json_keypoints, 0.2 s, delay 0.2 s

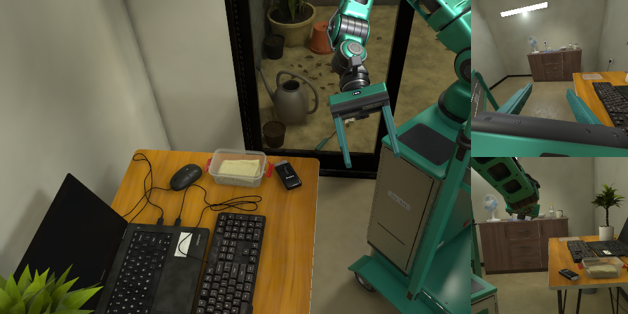R 195 444 261, -81 53 -25, 59 77 -26, 90. Camera -213 990 977, 61 -32 -73, -57 -81 -11
{"arm": {"points": [292.1, 380.5, 291.1, 162.8, 402.1, 275.2, 227.3, 486.7, 246.9]}}

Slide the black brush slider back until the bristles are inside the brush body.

{"arm": {"points": [335.7, 376.6, 277.5, 218.0, 422.9, 239.7, 303.7, 484.3, 208.2]}}
